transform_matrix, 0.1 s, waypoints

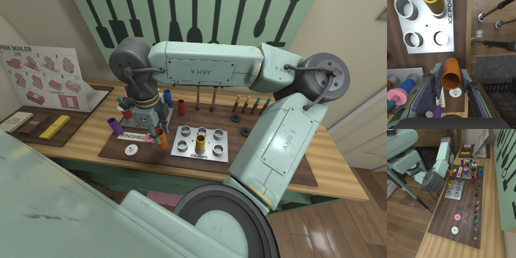R 405 253 151, 0 0 -100, -97 -26 0, 34. Base. Head 26 52. Camera 223 33 515, 55 27 -79, 44 -90 0
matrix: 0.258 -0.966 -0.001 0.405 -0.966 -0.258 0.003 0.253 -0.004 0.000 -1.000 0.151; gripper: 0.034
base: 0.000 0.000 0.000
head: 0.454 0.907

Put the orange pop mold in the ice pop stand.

matrix: 0.256 -0.967 -0.002 0.457 -0.967 -0.256 0.000 0.219 0.000 0.002 -1.000 0.170; gripper: 0.029
head: 0.450 0.906
